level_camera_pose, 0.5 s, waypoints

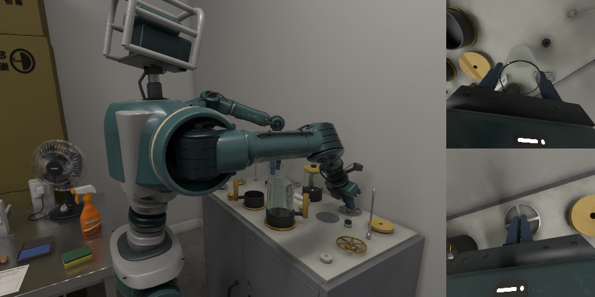R 467 449 909, 48 85 22, 41 -1 -91, 4. L 224 368 1114, -1 100 0, 47 0 88, 72. Base. Camera 487, -1 23 97, 100 2 0
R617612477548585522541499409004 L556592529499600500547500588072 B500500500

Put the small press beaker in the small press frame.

R615603476548585522541499409000 L555583527500600500547500588062
